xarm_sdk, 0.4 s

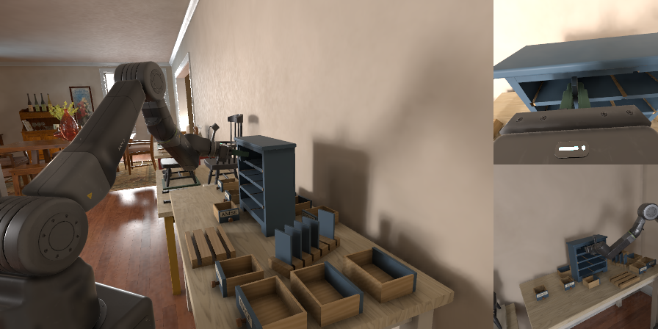R 109 776 1057, 74 63 -24, 65 -76 0, 7. Base. Camera 533 -231 1252, -38 90 -21, 93 38 -4
arm.set_servo_cartesian([108.9, 775.6, 1057.4, 179.7, -75.9, 41.0])
arm.set_gripper_position(57)
base.move(0.0, 0.0, 0.0)

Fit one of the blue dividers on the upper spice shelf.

arm.set_servo_cartesian([126.1, 790.2, 1056.8, 179.5, -75.8, 41.3])
arm.set_gripper_position(0)
base.move(0.0, 0.1, 0.0)
